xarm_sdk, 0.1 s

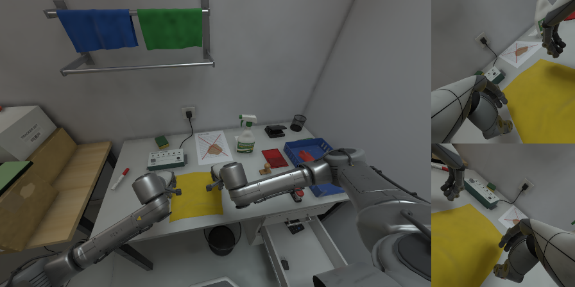R 536 -107 817, 1 0 -100, 99 13 0, 36, tips 14 25 134, 24 77 135, 7 77 135, -11 77 132. L 539 103 818, 0 1 -100, -99 15 0, 35, tips 14 -25 134, 25 -77 135, 7 -77 135, -11 -77 132. Base. Head -11 43. Camera 137 -17 1455, 72 -15 -68, -20 -98 0
right.set_servo_cartesian([535.6, -107.4, 817.5, 179.7, 0.3, 97.4])
right.set_gripper_position(296)
right.move_thumb(14.3, 24.5, 134.0)
right.move_index(24.5, 76.8, 135.4)
right.move_middle(6.5, 76.8, 135.4)
right.move_ring(-11.3, 77.5, 131.5)
left.set_servo_cartesian([538.9, 102.5, 818.5, 179.8, 0.3, -98.9])
left.set_gripper_position(289)
left.move_thumb(14.4, -25.2, 134.0)
left.move_index(24.5, -76.7, 135.4)
left.move_middle(6.6, -76.6, 135.1)
left.move_ring(-11.2, -77.2, 131.6)
base.move(0.0, 0.0, 0.0)
head.move(-11.5, 42.9)

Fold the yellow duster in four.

right.set_servo_cartesian([535.8, -107.6, 816.5, 179.8, 0.1, 97.2])
right.set_gripper_position(294)
right.move_thumb(14.1, 24.4, 134.0)
left.set_servo_cartesian([539.0, 102.4, 817.4, 179.8, 0.1, -98.7])
left.set_gripper_position(288)
left.move_thumb(14.5, -25.6, 134.0)
